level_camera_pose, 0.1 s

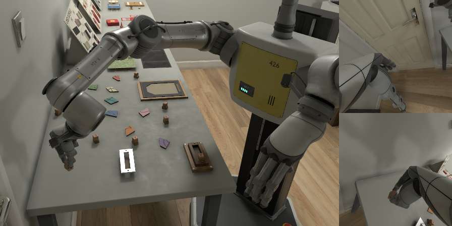R -266 601 665, 0 100 0, -72 0 70, 4, tips 16 36 134, 18 63 135, 7 48 72, -11 45 62. L 221 440 453, 0 100 0, 75 0 66, 104, tips 9 10 133, 25 -112 135, 6 -113 135, -11 -113 131. Base. Camera 705, 2 54 84, 100 -4 0
R433650416500600500428500570004t500500500i500500500m500500500r500500500 L555610363500600500575500566104t500500500i500500500m500500500r500500500 B500500500

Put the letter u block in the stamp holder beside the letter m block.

R433646416500600500428500570000t501512496i501490496m500500498r500501498
